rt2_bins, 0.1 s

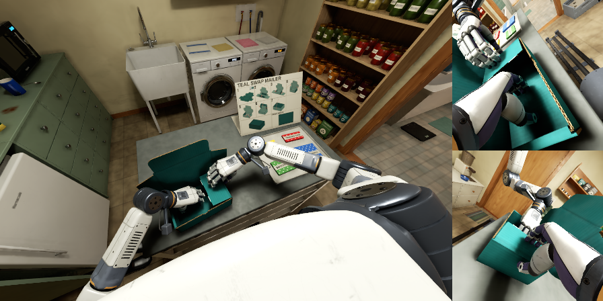R 386 -111 86, -4 44 -90, -9 89 44, 51, tips 15 14 124, 21 79 125, 4 80 125, -13 80 122, -27 82 109. L 358 25 17, 0 0 -100, -11 99 0, 55, tips 15 -11 124, 21 -80 125, 4 -82 125, -12 -83 122, -28 -86 109. Base. Head -23 53. Camera 116 -29 683, 56 -23 -80, -39 -92 0

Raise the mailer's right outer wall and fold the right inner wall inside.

0 129 128 125 121 117 127 145 128 129 128 128 127 128 128 127 128 128 127 128 128 127 128 128 128 128 128 128 128 110 128 128 128 128 128 128 128 128 128 128 128 128 128 128 128 128 128 128 128 128
